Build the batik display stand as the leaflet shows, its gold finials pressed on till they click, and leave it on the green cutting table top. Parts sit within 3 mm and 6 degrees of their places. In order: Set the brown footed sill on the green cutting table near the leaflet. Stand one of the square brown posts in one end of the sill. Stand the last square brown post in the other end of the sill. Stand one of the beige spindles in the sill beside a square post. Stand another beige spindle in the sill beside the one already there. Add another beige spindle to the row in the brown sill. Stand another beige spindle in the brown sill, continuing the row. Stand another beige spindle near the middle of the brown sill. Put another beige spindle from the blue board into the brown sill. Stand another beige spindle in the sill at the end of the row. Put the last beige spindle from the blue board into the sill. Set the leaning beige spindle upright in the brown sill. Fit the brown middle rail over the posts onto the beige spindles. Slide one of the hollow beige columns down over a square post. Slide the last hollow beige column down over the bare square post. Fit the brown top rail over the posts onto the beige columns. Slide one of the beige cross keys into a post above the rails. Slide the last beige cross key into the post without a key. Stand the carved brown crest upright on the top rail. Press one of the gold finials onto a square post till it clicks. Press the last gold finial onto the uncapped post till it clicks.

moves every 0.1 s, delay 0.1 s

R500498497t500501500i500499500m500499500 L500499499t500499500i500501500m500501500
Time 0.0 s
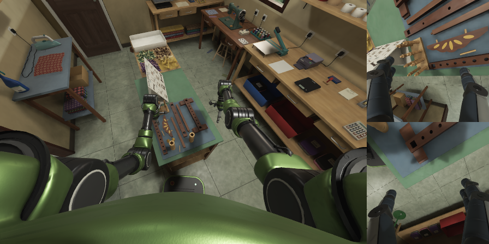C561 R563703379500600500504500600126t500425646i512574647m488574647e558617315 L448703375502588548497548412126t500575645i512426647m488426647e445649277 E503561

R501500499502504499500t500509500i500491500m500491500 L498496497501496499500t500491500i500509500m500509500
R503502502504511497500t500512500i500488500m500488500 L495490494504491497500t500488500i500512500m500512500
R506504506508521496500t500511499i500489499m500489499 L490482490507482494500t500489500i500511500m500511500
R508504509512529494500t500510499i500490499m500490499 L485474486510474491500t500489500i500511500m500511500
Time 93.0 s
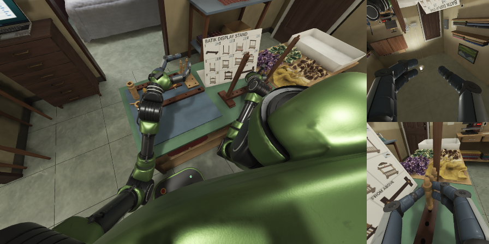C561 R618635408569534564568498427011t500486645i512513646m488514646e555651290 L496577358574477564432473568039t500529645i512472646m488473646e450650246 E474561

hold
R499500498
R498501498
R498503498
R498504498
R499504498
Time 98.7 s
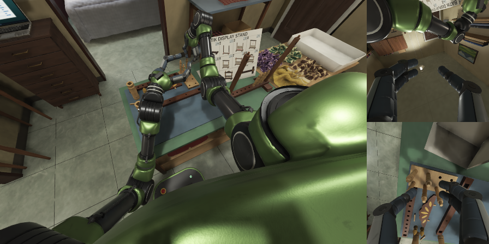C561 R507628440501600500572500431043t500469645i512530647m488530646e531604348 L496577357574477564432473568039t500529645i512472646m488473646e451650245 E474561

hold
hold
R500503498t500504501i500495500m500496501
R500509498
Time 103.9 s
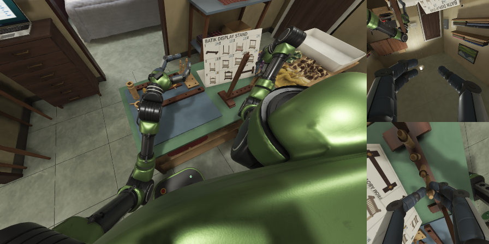C561 R612630406500600494511494401005t500490645i512511646m488514647e578620329 L496577358574477564432473568039t500529645i512472646m488473646e450650245 E474561

R499499499
hold
hold
R499500499
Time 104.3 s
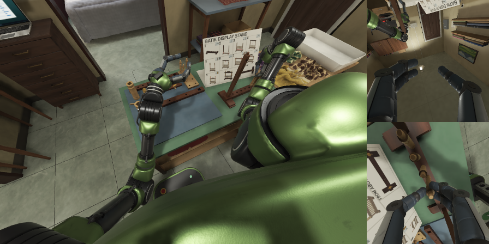C561 R612630407501600494511494401005t500490645i512511646m488514647e578620329 L496577358574477564432473568039t500529645i512472646m488473646e450650245 E474561

R498502498
R498504498
R498505498
R499505499
R499505499
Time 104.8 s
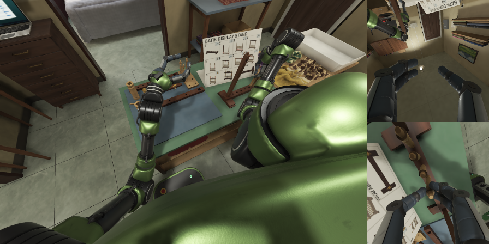C561 R611632406501600494511494401005t500490645i512511646m488514647e577621329 L496577358574477564432473568039t500529645i512472646m488473646e450650245 E474561

R500505499
R500505498501500501500m500486494
R501505498
R501505498
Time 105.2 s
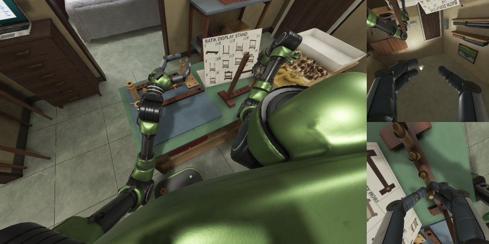C561 R611634407500600494511494401005t500490645i512511646m488514647e577622328 L496577358574477564432473568039t500529645i512472646m488473646e450650245 E474561

R500505498
R500505498501500501500
hold
hold
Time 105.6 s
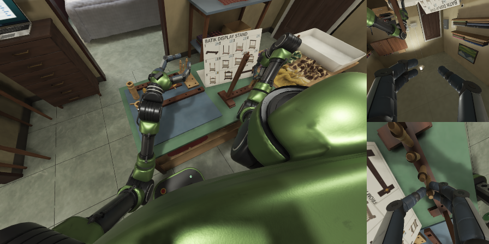C561 R611636406500600495511495401005t500490645i512511646m488514647e577623327 L496577358574477564432473568039t500529645i512472646m488473646e450650245 E474561

hold
R500499499t500509497i500495498m500490496
Rt500503499i500498500m500496499
R499498499t500499500i500501500m500501500
R499496499t500498500i500502500m500502500
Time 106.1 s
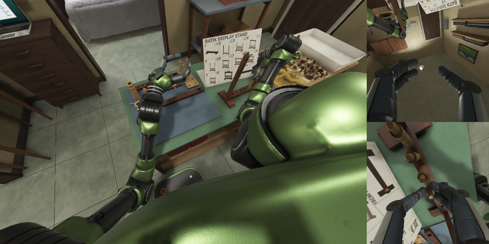C561 R612636406499600495511495401006t500489645i512511646m488514647e577623327 L496577358574477564432473568039t500529645i512472646m488473646e450650245 E474561

R499486499t500497500i500503500m500503500
R500474500t500496500i500504500m500504500
R498459501502500498500t500487500i500513500m500511500
R494449501504499497500t500483500i500516500m500514499
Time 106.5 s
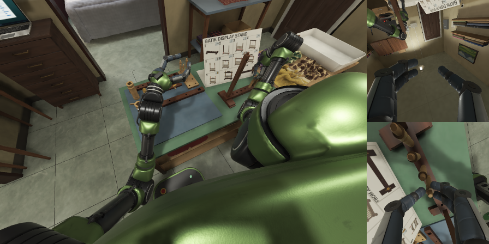C561 R612633406499600495511495401012t500486646i512514646m488517647e578621328 L496577358574477564432473568039t500529645i512472646m488473646e450650245 E474561

R482439501507497497500m500510499
R469433501510495497500
R456432502511494499500t500497500m500502500
R447434502512493500500
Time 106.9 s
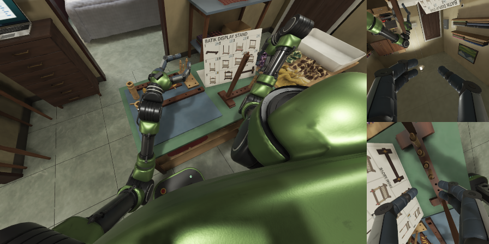C561 R607615407502600502514501401042t500470646i512529646m488529646e578617332 L496577358574477564432473568039t500529645i512472646m488473646e450650245 E474561

R440440503513492501500
R436444503513492501500
R431452503514491501500
R427460503513491501500
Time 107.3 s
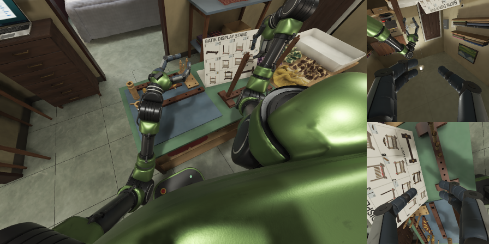C561 R589595409501599516522516404044t500469646i512530646m488530646e573613337 L496577358574477564432473568039t500529645i512472646m488473646e450650245 E474561

R422474504511489500500
R419489505508488500500
R419506507503487499500
R420518509499486499500
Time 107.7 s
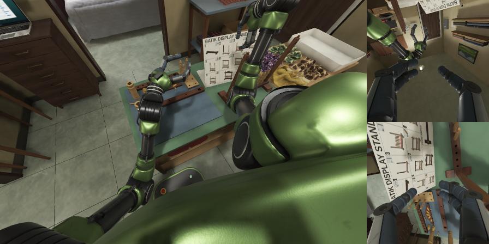C561 R565585411499596529533528410044t500469646i512530646m488530646e562613341 L496577358574477564432473568039t500529645i512472646m488473646e450650245 E474561

R422528512496485499500
R424534513494485500500
R427539514493485500500
R429542515492485500500
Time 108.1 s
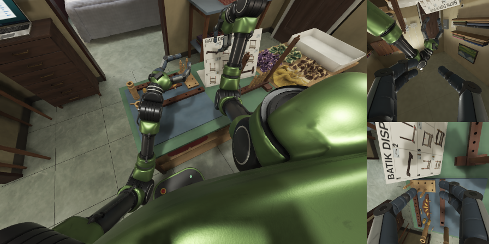C561 R539593414495596526547525415044t500469646i512530646m488530646e547617341 L496577358574477564432473568039t500529645i512472646m488473646e451650245 E474561

R431545516491485500500
R433548515490485499500
R438552514489485496500
R446555513489486494500
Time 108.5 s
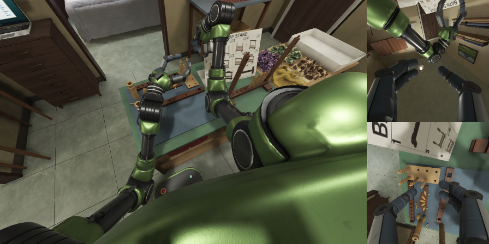C561 R516607419492599514561516422044t500469646i512530646m488530646e536618339 L496577358574477564432473568039t500529645i512472646m488473646e451650245 E474561

R462551509490489493500
R478543504492492494500
R492526501
R498513499
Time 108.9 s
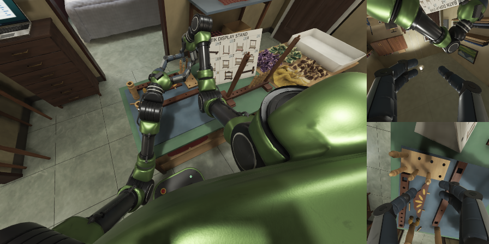C561 R502624423499600502572502430044t500469646i512530646m488530646e529617339 L496577358574477564432473568039t500529645i512472646m488473646e451650245 E474561

hold
hold
hold
hold
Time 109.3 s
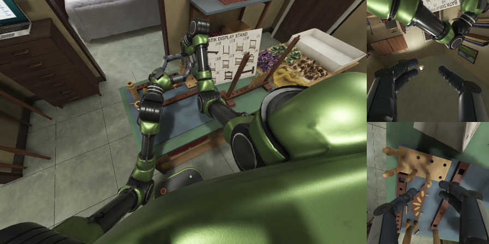C561 R502628423500600500573500432044t500469646i512530646m488530646e528618339 L496577358574477564432473568039t500529645i512472646m488473646e451650245 E474561

R499503498t500505500i500495500m500495500
R499509498
R499515498t500505500
R499519499501500499500t500505500i500496500m500496500
R499520499t500505500i500496500m500496500
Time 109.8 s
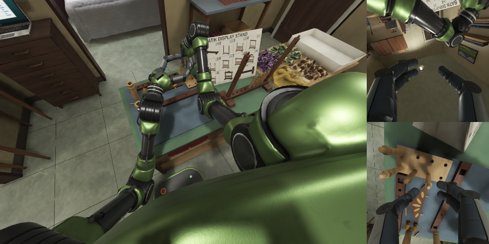C561 R501631423500600500573500431034t500474646i512525646m488525646e528619338 L496577358574477564432473568039t500529645i512472646m488473646e451650245 E474561

R500518499t500505500i500496500m500496500
R500514498t500505500i500496500m500496500
R500509498t500505500i500496500m500496500
Rt500505500i500496500m500496500
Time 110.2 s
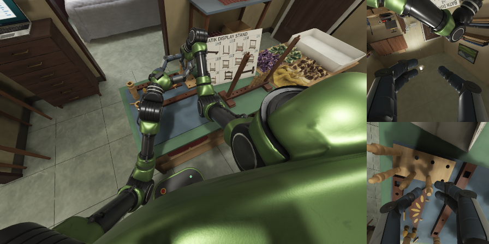C561 R502637423501600501573500431023t500480646i512521646m488521646e528622335 L496577358574477564432473568039t500529645i512472646m488473646e451650245 E474561

Rt500505500i500496500m500496500
Rt500505500i500496500m500496500
Rt500505500i500496500m500496500
Rt500505500i500496500m500496500
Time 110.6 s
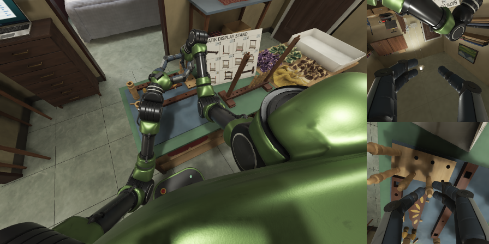C561 R501638423501600501573500431012t500486646i512516646m488516646e529623335 L496577358574477564432473568039t500529645i512472646m488473646e451650245 E474561

Rt500505500i500496500m500496500
Rt500500499i500499500m500501500
Rt500505498i500497499m500496499
Rt500510495i500494497m500492497
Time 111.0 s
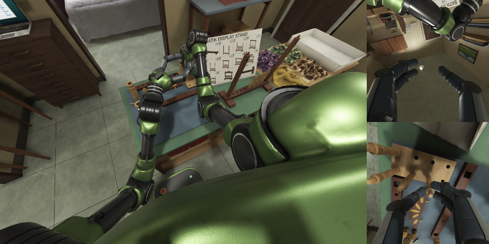C561 R501638423501600501573500431009t500488646i512514647m488515647e528623335 L496577358574477564432473568039t500529645i512472646m488473646e451650245 E474561

Rt500513494i500491496m500489496
R499494499
R499485499i500491497
R501474499500501502500
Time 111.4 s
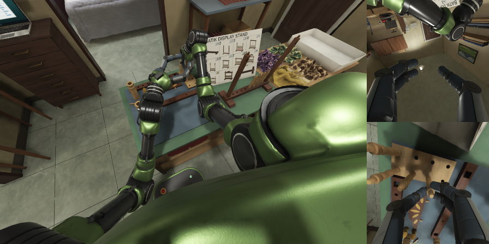C561 R501638423501600501573500431005t500491645i512513646m488514646e528623335 L496577358574477564432473568039t500529645i512472646m488473646e451650245 E474561

R504465499500503504500
R514458497500505507500
R528451495501508508500
R543447493502511508500
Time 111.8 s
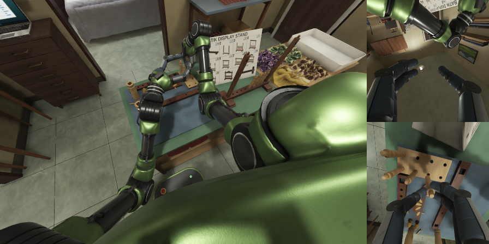C561 R504627422496600501570503429005t500491644i512513646m488514646e530619338 L496577358574477564432473568039t500529645i512472646m488473646e451650245 E474561

R555446491503513506500
R561450489505514504500
R565453488508515502500
R567456488510517500500
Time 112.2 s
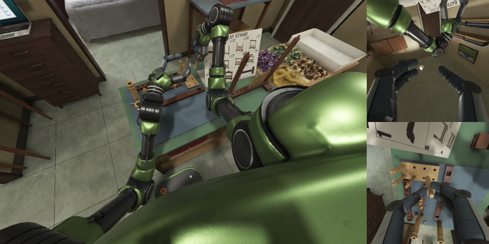C561 R521610420489599506559511420005t500491644i512513646m488514646e538617341 L496577358574477564432473568039t500529645i512472646m488473646e451650245 E474561

R568459487513518499500
R570464487514520498500
R572469487516520497500
R574476488514520498500
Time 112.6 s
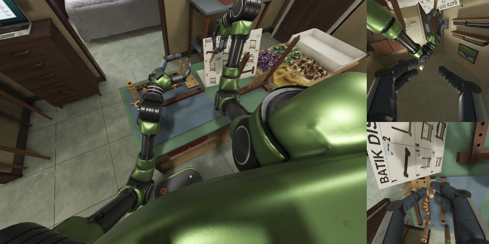C561 R543597417492597522541523412005t500491644i512513646m488514646e549617340 L496577358574477564432473568039t500529645i512472646m488473646e451650245 E474561

R576485489512518499500
R576498489506516501500
R575512488499514502500
R570526485492511503500
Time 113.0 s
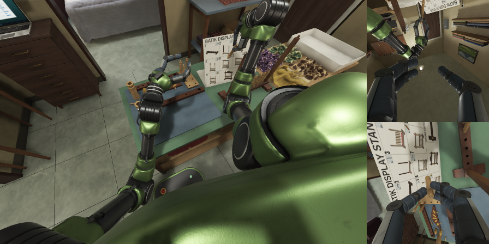C561 R568593415498594535523534409005t500491644i512513646m488514646e560620336 L496577358574477564432473568039t500529645i512472646m488473646e450650245 E474561

R565537481486509504500
R559546478482507503500
R554551476479506502500
R547555477478504501500t500510496m500490495
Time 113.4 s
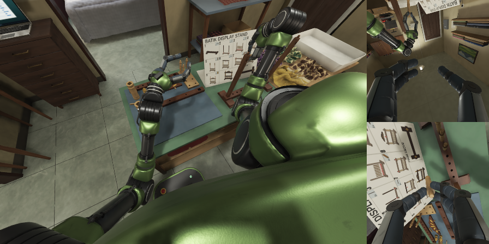C561 R590606409498598520513520403005t500491644i512513646m488514646e570621332 L496577358574477564432473568039t500529645i512472646m488473646e450650245 E474561

R539557481479502499500
R529553486483500497500
R517544491488499497500
R508531495
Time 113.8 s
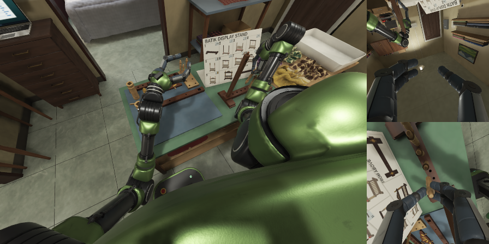C561 R602624403499600498510498401005t500491645i512513646m488513645e574623328 L496577358574477564432473568039t500529645i512472646m488473646e450650245 E474561

hold
R500506499500499499500
hold
R499499499
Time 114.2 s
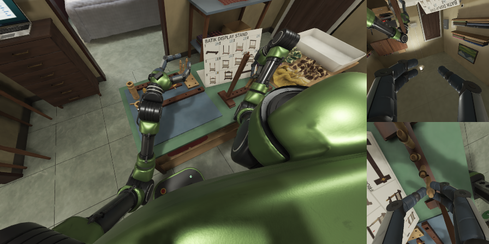C561 R604630403500600494511494401005t500491645i512513646m488513645e574625327 L496577358574477564432473568039t500529645i512472646m488473646e450650245 E474561

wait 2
R501500499
R502501499
R502503499
R501504499
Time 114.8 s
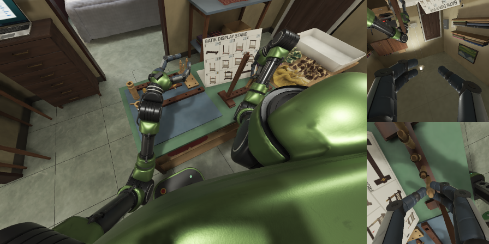C561 R604631403500600494512494401005t500491645i512513646m488513645e574625327 L496577358574477564432473568039t500529645i512472646m488473646e450650245 E474561

R500505499
R500505499
R499505498500500499500
R498505498
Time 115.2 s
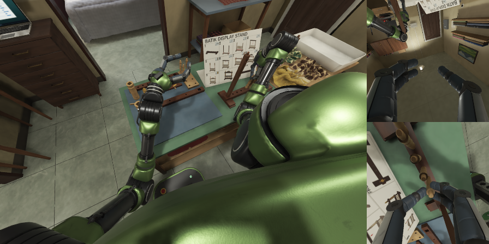C561 R604633403500600494512494401005t500491645i512513646m488513645e574625326 L496577358574477564432473568039t500529645i512472646m488473646e450650245 E474561

R497505498501500498500
R497505498501500498500
R497505498501500497500t500510496i500490496m500491497
R498504497501500497500
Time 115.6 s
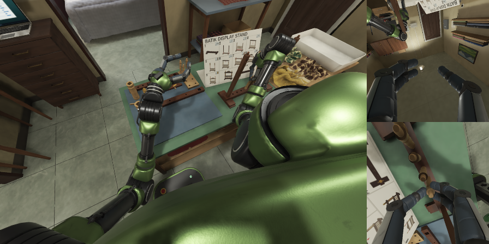C561 R604635403502600495512494401005t500491645i512513646m488513645e572627325 L496577358574477564432473568039t500529645i512472646m488473646e450650245 E474561

R498503498
hold
hold
hold
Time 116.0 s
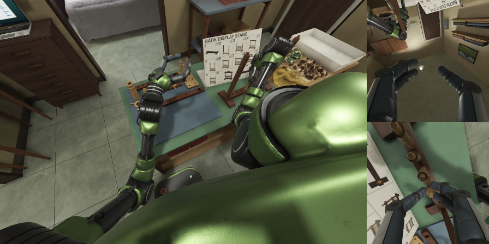C561 R603636403505600495511495401005t500490645i512512646m488513646e571628324 L496577358574477564432473568039t500529645i512472646m488473646e450650246 E474561

R500499499t500505498i500495498m500495498
R500498499t500499500i500500501m500499500
Rt500498500i500502500m500502500
R499495499t500498500i500503500m500503500
R499486499t500497500i500504500m500504500
R498475499t500490500i500508500m500508500
R497463500502497497500t500482500i500516500m500516500
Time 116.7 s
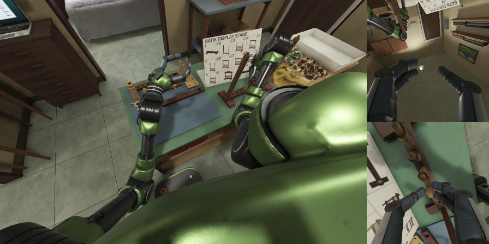C561 R603635403505600495511495401011t500487645i512516646m488516646e571628324 L496577358574477564432473568039t500529645i512472646m488473646e450650245 E474561

R493455501505492494500i500512500m500513500
R484446504510484489500t500490500i500508500m500507500
R474440507514476484500
R462438511516470482500
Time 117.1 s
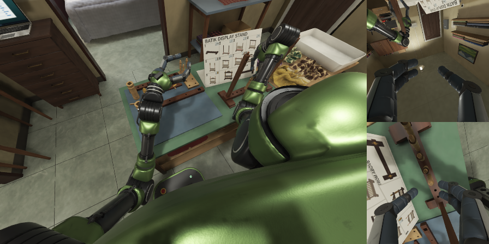C561 R602622403510599501518499402042t500470645i512529646m488530646e572624328 L496577358574477564432473568039t500529645i512472646m488473646e450650245 E474561

R453439514517468482500
R444445517515469484500
R438453519513471486500
R432466520510474490500
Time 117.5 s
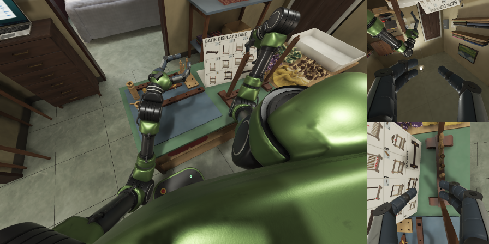C561 R588602409525593525551509414044t500469645i512530646m488530646e566622333 L496577358574477564432473568039t500529645i512472646m488473646e450650245 E474561

R427479521506478494500
R425494521501481498500
R424505521497484501500
R424514521494486504500
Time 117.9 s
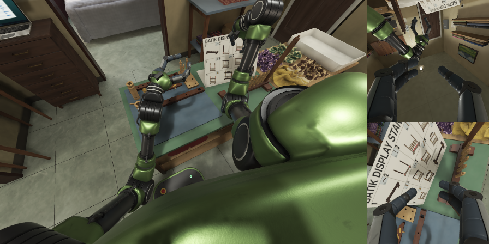C561 R566594416525588539573510432044t500469645i512530646m488530646e556619338 L496577358574477564432473568039t500529645i512472646m488473646e450650245 E474561

R425520521492488506500
R426524520490489507500
R426526519489489508500
R426528518488490508500
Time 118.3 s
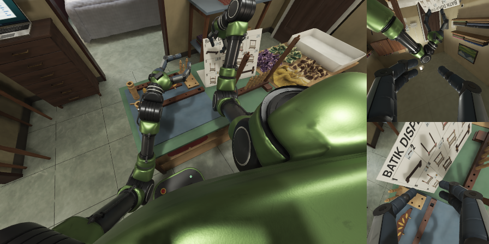C561 R541600423515593535582508443044t500469645i512530646m488530646e545617340 L496577358574477564432473568039t500529645i512472646m488473646e451650245 E474561

R427529518488490508500
R428532518487490508500
R430534518487490507500
R436537516485491505500
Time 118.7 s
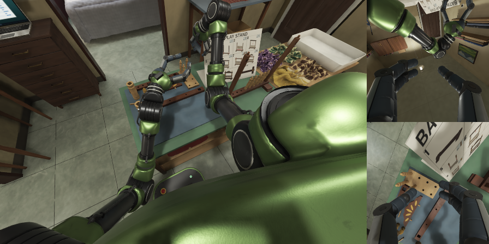C561 R517610429504597522587508451044t500469645i512530646m488530646e536613343 L496577358574477564432473568039t500529645i512472646m488473646e451650245 E474561

R444539513484492502500
R462537509486494500500
R478532504491496499500
R492521501495498499500
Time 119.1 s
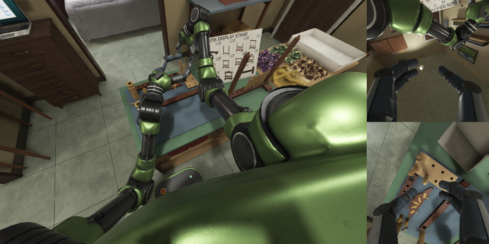C561 R498622433499600504591502459044t500469645i512530646m488530646e528605347 L496577357574477564432473568039t500529645i512472646m488473646e451650245 E474561

hold
hold
hold
R500499498
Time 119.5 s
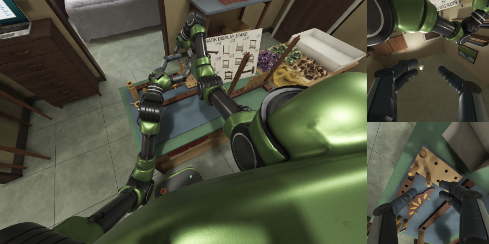C561 R496628434500600500592500460044t500469645i512530646m488530646e527604348 L496577357574477564432473568039t500529645i512472646m488473646e451650245 E474561

hold
R500501498t500504500i500495500m500496500
R500506498
R500512498501500500500t500504500m500496500
R500518498t500504500i500495500m500496500
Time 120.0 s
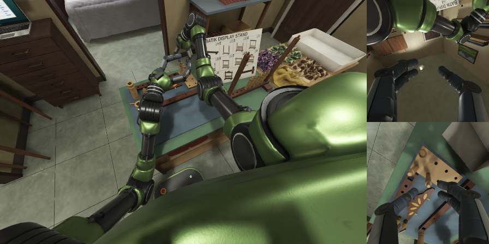C561 R496629434500600500592500460037t500472645i512526646m488527646e527604347 L496577357574477564432473568039t500529645i512472646m488473646e451650245 E474561

R499520499t500504500i500495500m500496500
R499520498t500504500m500496500
R499516498t500504500i500495500m500496500
R500511499t500504500i500496500m500496500
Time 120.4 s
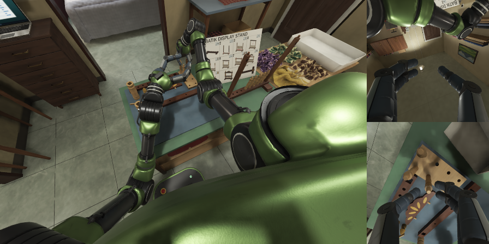C561 R496636434500600500592500460028t500477645i512521646m488522646e527607346 L496577357574477564432473568039t500529645i512472646m488473646e451650245 E474561

R500507499t500504500i500496500m500496500
Rt500504500i500495500m500496500
Rt500504500m500496500
Rt500504500i500495500m500496500
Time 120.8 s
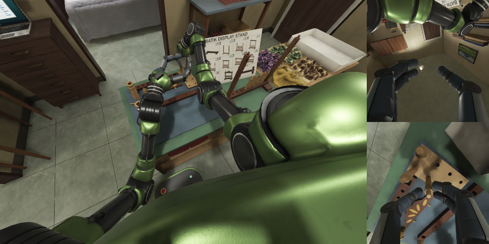C561 R496639434500600501592500460018t500482645i512516646m488518646e527608345 L496577357574477564432473568039t500529645i512472646m488473646e451650245 E474561

Rt500504500i500495500m500496500
Rt500504500i500495500m500496500
Rt500504500i500495500m500496500
Rt500499500i500499500m500499500
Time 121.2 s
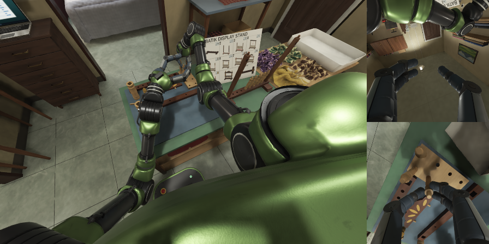C561 R496639434500600501592500460009t500486645i512511647m488514646e527608345 L496577357574477564432473568039t500529645i512472646m488473646e451650245 E474561

Rt500504498i500497498m500498499
Rt500509496i500494497m500494497
R500497498t500513494i500491496m500491496
R500489498t500511495i500492497
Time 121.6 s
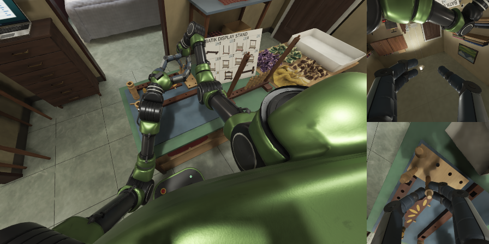C561 R496639434500600501592500460006t500487644i512509646m488513646e527608345 L496577357574477564432473568039t500529645i512472646m488473646e451650245 E474561

R500479498t500510496
R501471497502503502500
R505466495503507505500m500491497
R517460488505514508500
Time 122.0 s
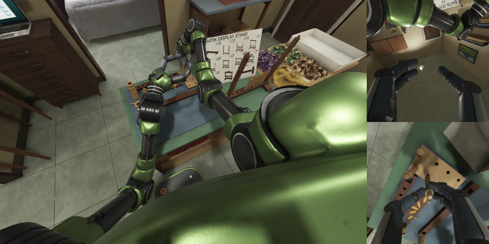C561 R496632433499600501591501459005t500488644i512509646m488513646e527607346 L496577357574477564432473568039t500529645i512472646m488473646e451650245 E474561

R530455480506520510500
R543453471506524510500
R553453467506526509500
R559457465505526508500
